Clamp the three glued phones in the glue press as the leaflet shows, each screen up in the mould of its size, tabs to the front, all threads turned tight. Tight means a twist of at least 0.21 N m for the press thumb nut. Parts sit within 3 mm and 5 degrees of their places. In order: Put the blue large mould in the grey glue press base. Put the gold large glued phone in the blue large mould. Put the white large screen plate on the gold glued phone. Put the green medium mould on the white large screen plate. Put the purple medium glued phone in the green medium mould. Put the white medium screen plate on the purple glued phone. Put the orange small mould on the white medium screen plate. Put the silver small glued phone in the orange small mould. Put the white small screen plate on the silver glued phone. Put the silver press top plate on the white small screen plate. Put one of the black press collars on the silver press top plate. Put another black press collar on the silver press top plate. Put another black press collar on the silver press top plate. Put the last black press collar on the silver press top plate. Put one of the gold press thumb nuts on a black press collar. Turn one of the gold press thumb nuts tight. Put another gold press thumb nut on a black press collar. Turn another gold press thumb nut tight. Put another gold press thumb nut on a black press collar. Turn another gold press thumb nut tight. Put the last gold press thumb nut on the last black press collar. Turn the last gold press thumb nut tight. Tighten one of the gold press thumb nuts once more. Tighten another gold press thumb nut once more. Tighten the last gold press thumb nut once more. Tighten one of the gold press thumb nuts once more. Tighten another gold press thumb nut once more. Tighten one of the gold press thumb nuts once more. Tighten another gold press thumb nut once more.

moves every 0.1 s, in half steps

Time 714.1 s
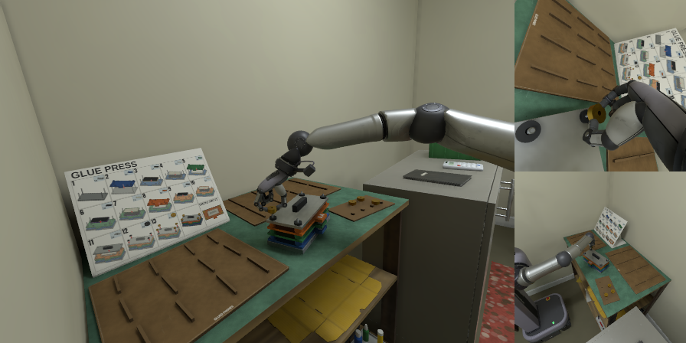C514 R498567401502600502400502493013t514521591i514556592m505538553r492536547e592516386

R500510498
R500510498
R500508498
hold
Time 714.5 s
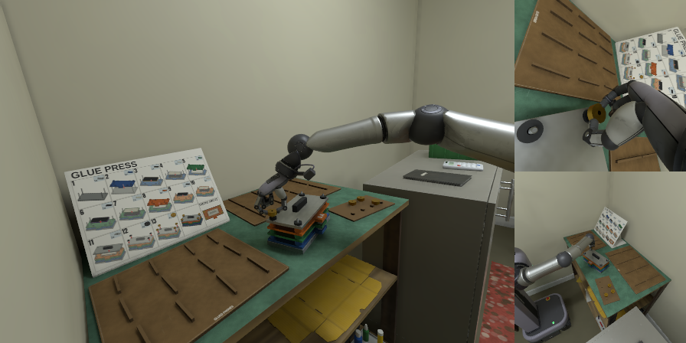C514 R498569401502600502400502493013t514521591i514556591m505538553r492536547e592517386

R500498498
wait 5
Rt500503499i501496499
Rt500501500i500499500
Rt500499500i500501500
Rt500498500i500502500
Rt500496500i500503500
hold
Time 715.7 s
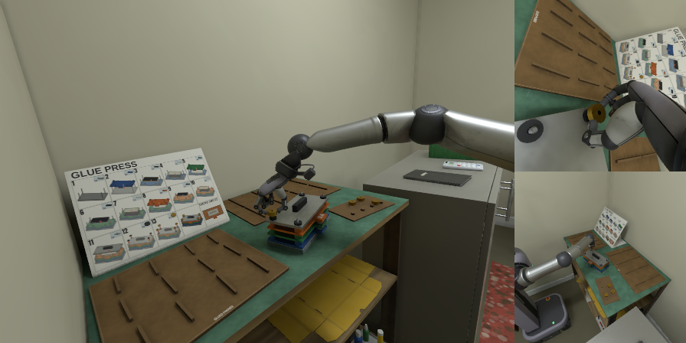C514 R498569401502600502400502493016t514519591i514558592m505538553r492536547e592517386

Rt500499500m500500501r500500501
Ri500501500m500499504r500499504
Rm500500505r500498505
Rm500500505r500498505
